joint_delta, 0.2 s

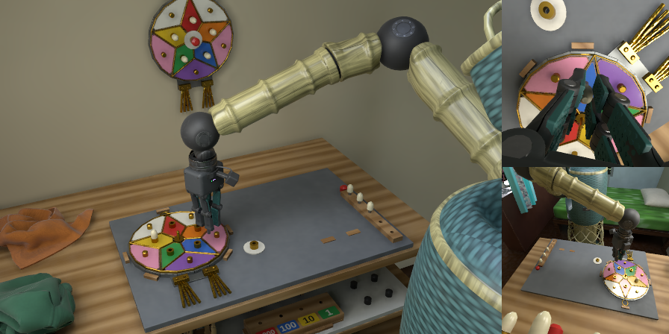R joints 121 8 62 92 -57 -69 54, 701 162 900, -1 0 -100, -28 96 1, 12. Torso joints 487. Camera -221 667 1626, 72 -49 -49, -58 -81 -3

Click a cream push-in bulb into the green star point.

R480450507428509488487488
